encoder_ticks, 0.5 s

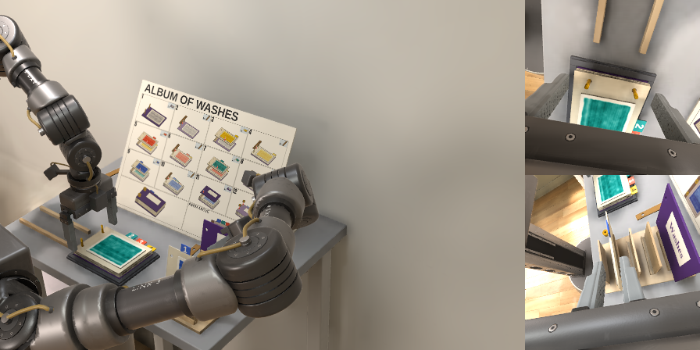R joints 124 49 -121 100 -45 60 -111, 478 -227 153, -28 67 -68, 96 16 -24, 20. L joints 121 17 -111 126 -64 18 116, 410 118 46, 0 0 -100, 99 15 0, 106. Torso joints 528. Camera -325 -1206 1136, 57 61 -54, 72 -69 -2
3461,2600,672,3187,1533,2731,788,20,3428,2238,789,3478,1323,2256,3373,106,528

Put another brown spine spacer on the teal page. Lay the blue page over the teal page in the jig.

3461,2600,672,3187,1533,2731,788,20,3462,2361,745,3445,1283,2292,3178,106,528
